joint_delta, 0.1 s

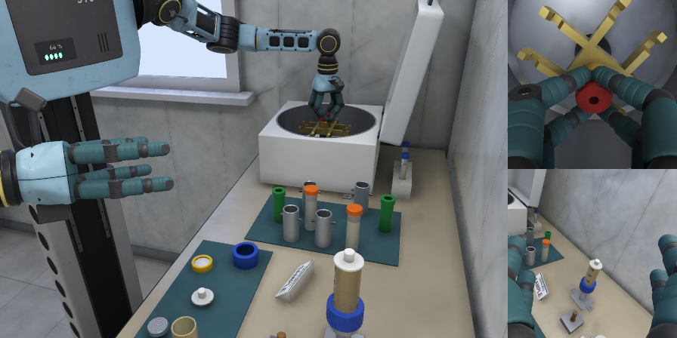R joints 60 71 -77 107 -5 30 149, 518 -130 401, 40 91 -10, 89 -36 29, 112, tips 19 -66 131, 19 66 131, -19 66 131, -19 -66 131. L joints -31 59 39 77 64 -88 27, 273 656 177, -1 0 -100, -54 -84 0, 0, tips 20 7 128, 19 -8 130, -19 -7 129, -19 11 130. Torso joints 836. Base. Camera 903 -361 602, -61 65 -45, 75 66 -5

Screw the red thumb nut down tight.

R499501501499502502498500 L485504505504513506373500t499491496i500520490m500515492r500478489 B500500500
